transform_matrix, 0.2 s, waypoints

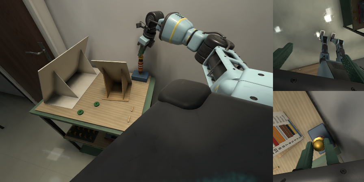R 562 -560 215, 34 7 -94, 21 -98 0, 25. L 260 240 388, 0 0 -100, 0 -100 0, 110. Base. Head -46 46. Camera 115 -58 556, 49 -50 -71, -72 -70 0
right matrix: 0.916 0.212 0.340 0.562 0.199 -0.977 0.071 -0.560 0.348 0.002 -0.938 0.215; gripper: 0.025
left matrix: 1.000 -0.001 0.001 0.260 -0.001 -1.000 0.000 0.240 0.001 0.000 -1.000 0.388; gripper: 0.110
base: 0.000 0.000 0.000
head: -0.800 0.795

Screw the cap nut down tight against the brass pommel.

right matrix: 0.930 -0.128 0.345 0.563 -0.119 -0.992 -0.048 -0.560 0.349 0.003 -0.937 0.214; gripper: 0.015
left matrix: 1.000 -0.001 0.000 0.260 -0.001 -1.000 0.000 0.240 0.000 0.000 -1.000 0.388
